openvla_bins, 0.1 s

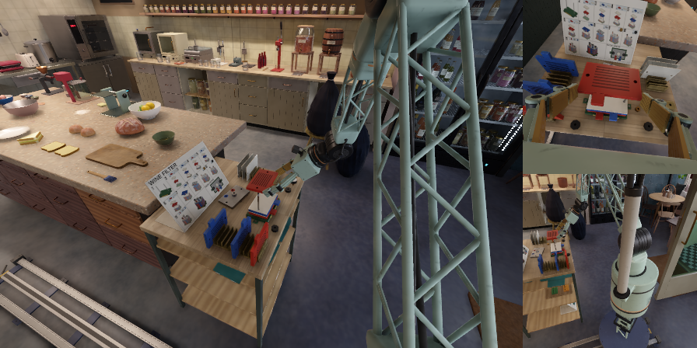R 52 36 995, -64 41 65, 39 -56 73, 150. Base. Head -16 37. Camera 1666, 0 -80 -60

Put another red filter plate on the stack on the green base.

128 128 129 128 128 128 210 128 128 128 128 128
